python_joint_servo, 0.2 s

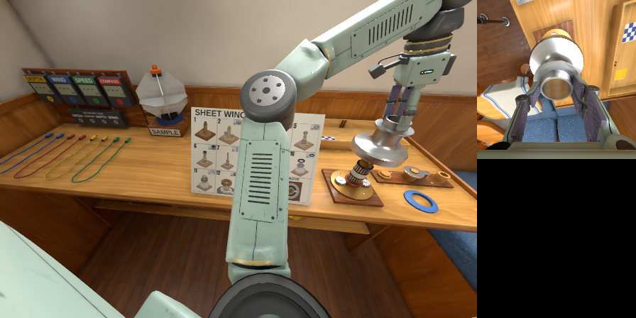R joints -26 120 74 66 57 102 -147, 752 -183 1138, 2 -26 -96, 100 8 0, 55. Torso joints 603. Base. Camera 232 35 1339, 67 31 -67, 42 -91 0
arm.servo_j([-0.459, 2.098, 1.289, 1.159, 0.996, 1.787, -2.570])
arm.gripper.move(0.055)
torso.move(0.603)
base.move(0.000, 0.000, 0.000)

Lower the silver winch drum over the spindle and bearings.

arm.servo_j([-0.475, 2.085, 1.291, 1.191, 0.999, 1.769, -2.577])
arm.gripper.move(0.043)
